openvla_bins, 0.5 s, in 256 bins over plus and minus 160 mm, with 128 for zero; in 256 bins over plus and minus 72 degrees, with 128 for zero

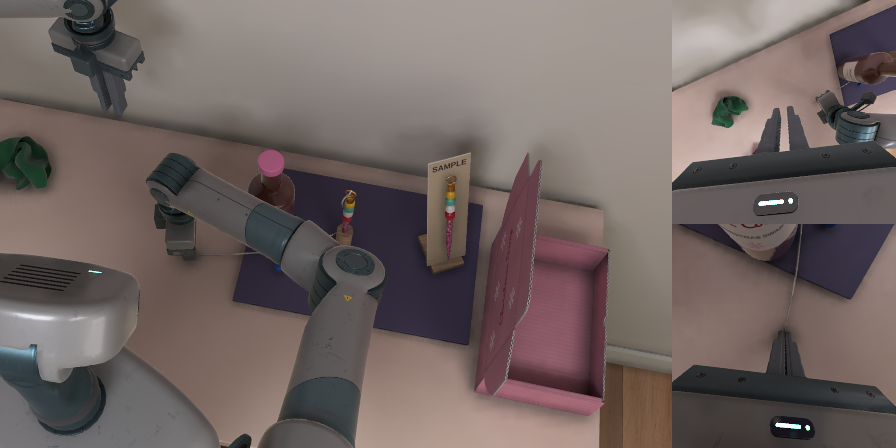R -275 54 1545, -7 48 88, 5 88 -47, 0. L -362 -197 1342, -6 47 88, 92 37 -14, 13. Base. Camera 1411, 7 -48 -88

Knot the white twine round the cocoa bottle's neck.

128 121 115 128 128 128 1 128 128 128 128 128 128 26 128 128 128
